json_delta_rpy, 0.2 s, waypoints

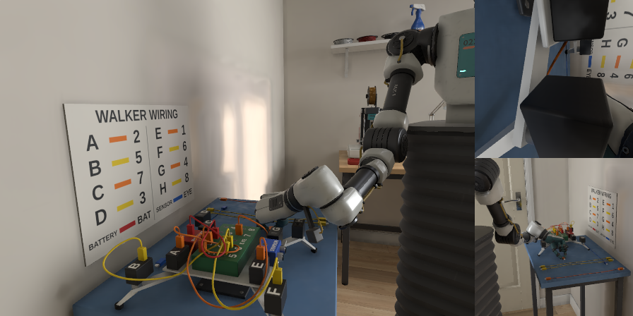R 480 -353 13, -53 -45 -72, 65 -76 0, 0, tips 15 36 123, 16 59 125, 7 44 66, -10 41 58, -21 39 53. Base. Camera 1025 111 324, -67 -72 -16, -73 69 -4

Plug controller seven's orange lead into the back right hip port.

{"arm": {"position": {"x": 0.6, "y": 1.3, "z": 6.1}, "rotation": {"roll": -0.2, "pitch": -0.2, "yaw": -0.1}, "thumb": {"thumb_x": 1.5, "thumb_y": 10.9, "thumb_z": -3.5}, "index": {"index_x": 2.0, "index_y": -12.0, "index_z": -4.2}, "middle": {"middle_x": 0.0, "middle_y": 0.0, "middle_z": -2.4}, "ring": {"ring_x": 0.0, "ring_y": 0.6, "ring_z": -1.3}, "little": {"little_x": 0.0, "little_y": 1.0, "little_z": -1.4}}, "base": {"forward": 0.0, "left": 0.6, "turn_left": 0.0}}
